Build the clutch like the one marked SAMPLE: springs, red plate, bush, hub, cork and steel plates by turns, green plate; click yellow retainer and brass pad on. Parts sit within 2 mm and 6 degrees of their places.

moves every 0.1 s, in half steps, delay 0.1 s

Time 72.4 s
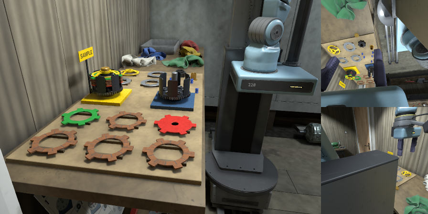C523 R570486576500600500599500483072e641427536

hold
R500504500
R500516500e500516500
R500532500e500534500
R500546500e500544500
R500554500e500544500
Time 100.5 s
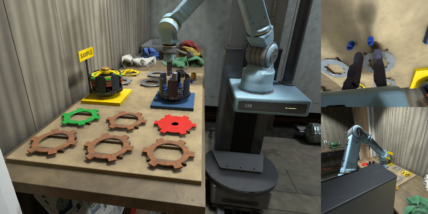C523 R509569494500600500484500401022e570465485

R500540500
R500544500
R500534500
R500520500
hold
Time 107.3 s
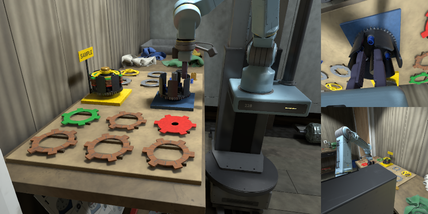C523 R521555443501600501483501401017e587465468

R498466518
R496472534
R493494560
R488518580500498500505
R487532594
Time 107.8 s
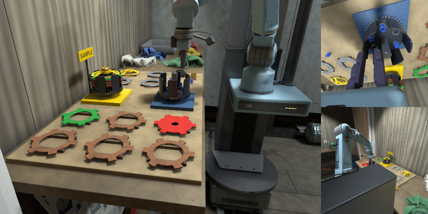C523 R519549453501600501483501401017e588461475

R487536600500500500500
R488538604
R487538600
R487538602
R487538600
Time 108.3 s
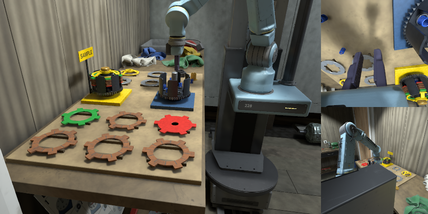C523 R516559480501600500484500401022e582460483

R488536598
R489534592500500502500
R492526572
R494518548
R496510524
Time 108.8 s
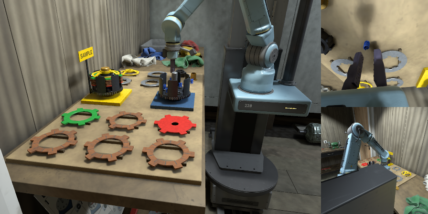C523 R513568503500600500484500401022e572462491

hold
hold
hold
R500520500
R500540500
R498544501e470520486
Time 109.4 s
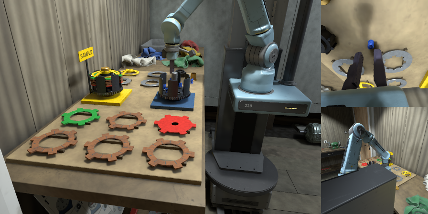C523 R513570505500600500484500401022e570463492

R500534502
R502520500
R502508500
hold
hold
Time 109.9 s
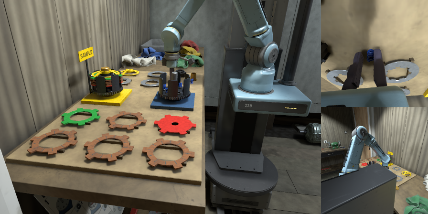C523 R513578505500600500484500401022e565466490

R500500502500500500489
hold
hold
hold
hold
R500498500500500500497
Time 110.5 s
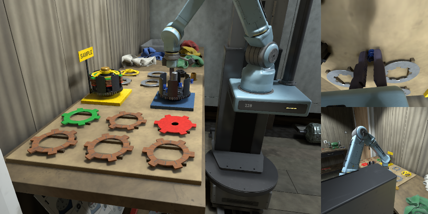C523 R512578505500600500484500401013e565466490

hold
hold
hold
R500486500500502500500
R499470498500506500500
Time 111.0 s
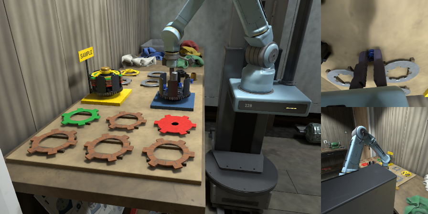C523 R513578505500600500484500401013e565466490

R499452489500516500500
R499440479500526500500
R496436458500534500500
R495444437500538498500
R493452422500538498500
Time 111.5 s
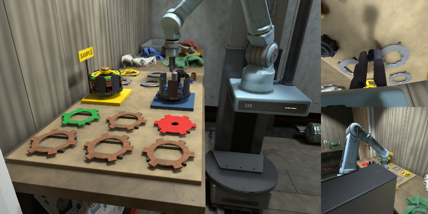C523 R512563499500600500462500407013e574462488

R491456419500538500500
R492458418498540500500
R492458418498540500500
R492458418500540500500
R492458416500540500500
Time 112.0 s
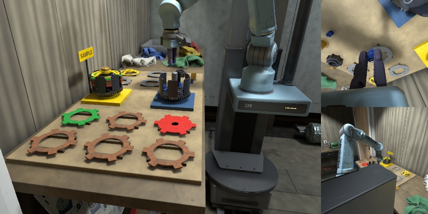C523 R510551477500600500431500427013e582462477

R492462418500538500500
R493470420500536500500
R494496433498532500500
R496520451498528500500
R497538472500524500500
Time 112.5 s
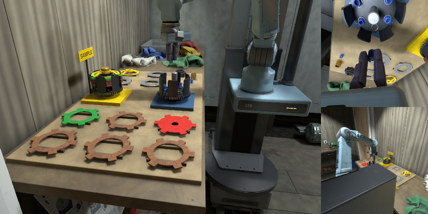C523 R508545456501600499411500454013e585467466

R498548485500520500500
R499556496500512500500
R500560500
R500554500
R500546502
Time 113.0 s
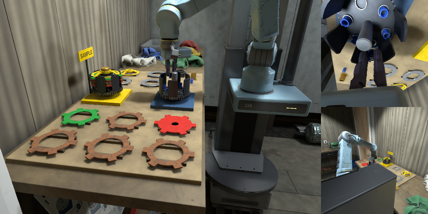C523 R508559454501600500406501465013e582473459

R500528500
hold
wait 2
R500500502
R500504502
R500510502
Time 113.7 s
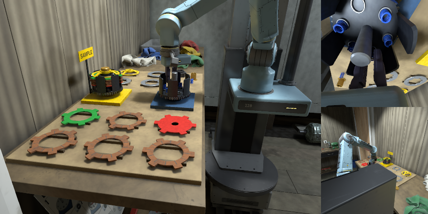C523 R508564454501600500406500465013e580476457

R500514500
R500510500
hold
R500500500
hold
hold
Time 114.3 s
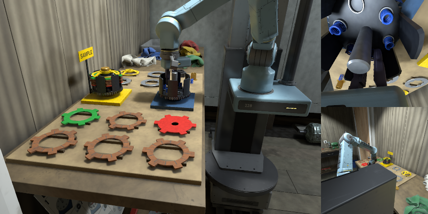C523 R508566454501600500406501465013e580477456

R500502500
R500502500500500500504
R500502500
hold
hold
hold
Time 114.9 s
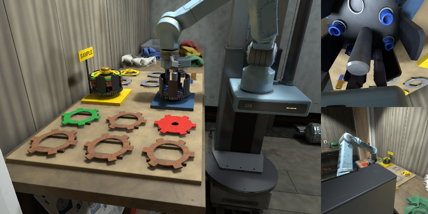C523 R508567454501600500406500465017e579477456

R500482500
R498464500
R498448500
R500442500
R501448502
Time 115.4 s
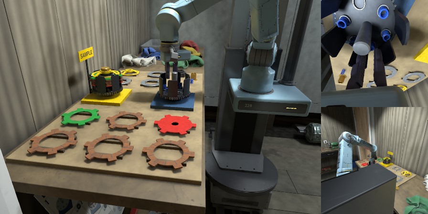C523 R508558454501600500406500465017e581474458

R504460507e516486510
R511476521
R521494538
R532514562
R542530577500500500505
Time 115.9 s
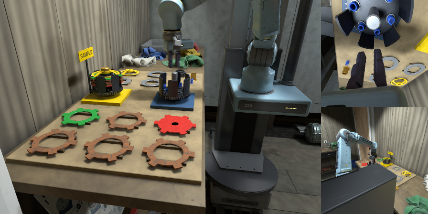C523 R511551460500600500406500465017e585469463

R548536586
R550538589
R551538591
R551538591
R547538590
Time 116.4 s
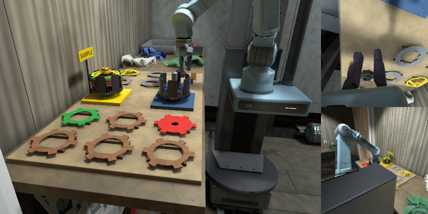C523 R524561484500600499406500465022e589462473

R545536584
R535526565
R525516541
R512508519
R504504507
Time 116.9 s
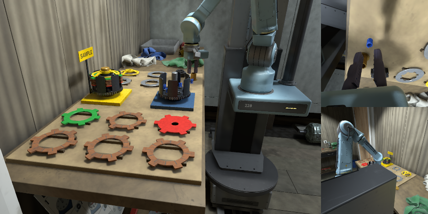C523 R533569501500600499406500465022e587459482

hold
hold
R498520501
R497540503
R497544503
R500534500
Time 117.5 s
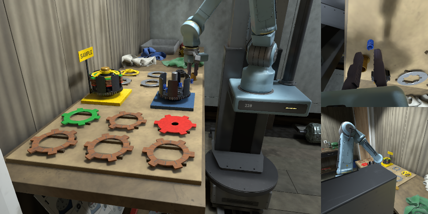C523 R534572502501600500406500465022e582461481

R502520500
hold
hold
R500500498500500500489
hold
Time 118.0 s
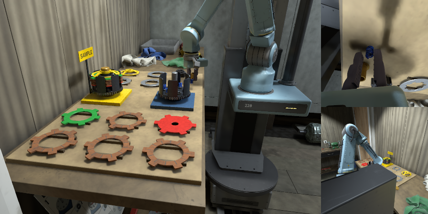C523 R534578502501600500406500465022e579463480

R500500500
hold
hold
R500500500500500500497
hold
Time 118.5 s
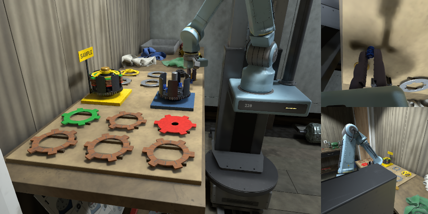C523 R534578502501600500406500465013e579463480

hold
R500488500
R500472500
R498456493
R496448484
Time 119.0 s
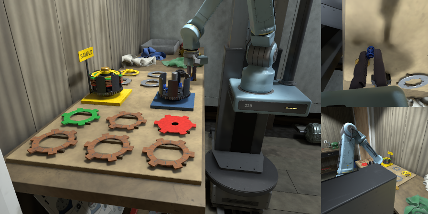C523 R534574502501600500406500465013e581461481

R489448462
R482450442
R475458419
R472462408
R471466404
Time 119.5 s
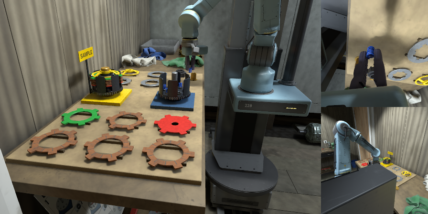C523 R529561487501600500406500465013e591459478

R471466404
R469466403
R469466401
R471466404498500500500
R470468406
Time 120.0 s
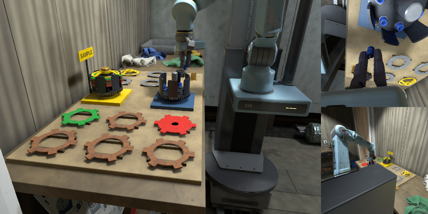C523 R521551460501600500406501465013e594463467

R471472410e488532458
R474480417
R481500435
R486520457
R493534478
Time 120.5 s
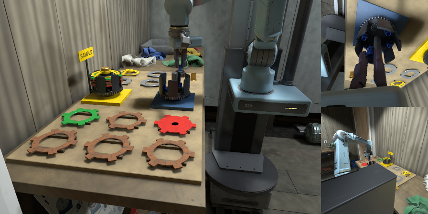C523 R515547440501600500406501465013e591471457

R496538491
R498548500
R500558500
R500554500
R500542502
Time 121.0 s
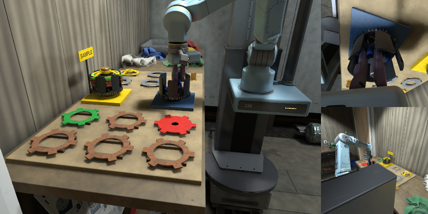C523 R514560437501600499406501465013e588477452

R500522502
R502508500
hold
hold
R500500500
R500504500499498498500
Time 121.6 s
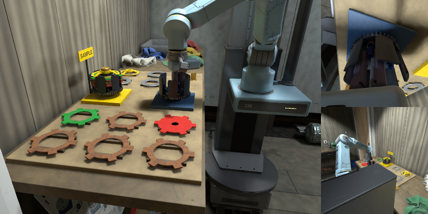C523 R514564438501600499406501465013e587479450

R498510500
R498514500500500500500
R500510498
hold
hold
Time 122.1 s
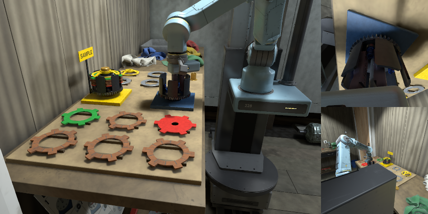C523 R514566437502600499406501465013e585480450

hold
R500502500
R500502500500500500504
R500502500
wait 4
R500482500
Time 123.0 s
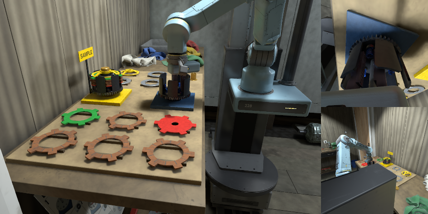C523 R514567437502600499406501465017e585480450

R498462500
R498444500
R500440500500498500500
R501444496500490500500
R502454492500482500500
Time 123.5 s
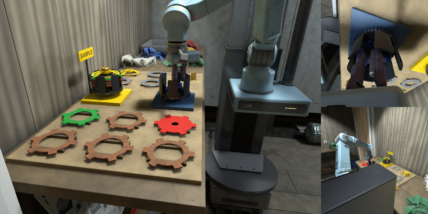C523 R514556437501600499407501464017e587476453

R506470477500476500500
R510486461500472500500
R512508445500466500500
R511526439500462500511
R514534437500460500500
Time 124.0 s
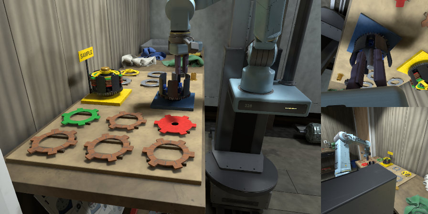C523 R516550429502600499418501443017e588474455

R514534437500460502500
R514534437500460502500
R514536436500460500500
R514536437500462500500
R514534436500462502500
